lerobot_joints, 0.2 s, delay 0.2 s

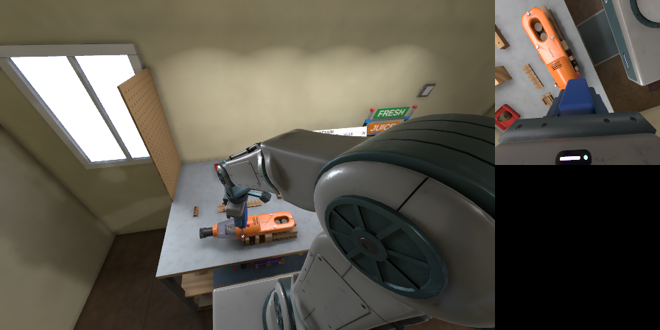R joints 3 -6 26 136 -2 49 -44, 333 103 1016, 3 -6 -100, -92 38 -5, 42. Torso joints 507. Base. Head -10 40. Camera 6 136 1528, 75 -13 -64, -17 -99 0
{"j1.pos": 3.5, "j2.pos": -6.0, "j3.pos": 25.6, "j4.pos": 136.3, "j5.pos": -1.9, "j6.pos": 48.7, "j7.pos": -44.3, "grip.pos": 38, "t1.pos": 506.9, "forward.pos": 0.0, "left.pos": 0.0, "turn_left.pos": 0.0, "pan.pos": -9.8, "tilt.pos": 40.2}

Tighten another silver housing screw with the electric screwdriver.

{"j1.pos": 2.8, "j2.pos": -8.2, "j3.pos": 26.9, "j4.pos": 138.0, "j5.pos": -3.6, "j6.pos": 47.7, "j7.pos": -41.2, "grip.pos": 29, "t1.pos": 506.9, "forward.pos": 0.0, "left.pos": 0.0, "turn_left.pos": 0.0, "pan.pos": -9.9, "tilt.pos": 40.1}
